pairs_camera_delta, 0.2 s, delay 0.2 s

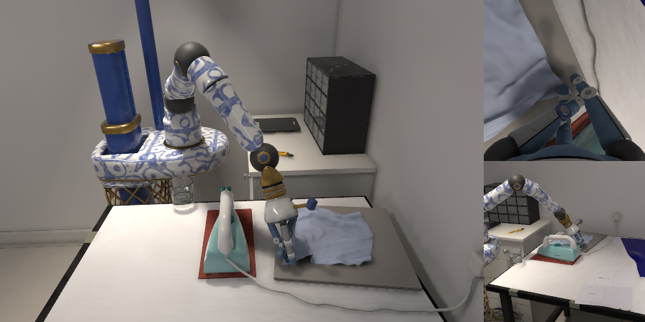R 126 233 817, 28 96 -2, -87 24 -43, 29, tips 0 34 130, 13 13 156, -13 6 155. Camera 618, -4 -89 -45

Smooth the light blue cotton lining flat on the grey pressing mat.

position x=-14 y=+8 z=-15 grip=+2 thumb thumb_x=+0 thumb_y=+0 thumb_z=+0 index index_x=+0 index_y=+0 index_z=+0 middle middle_x=-8 middle_y=+7 middle_z=+1
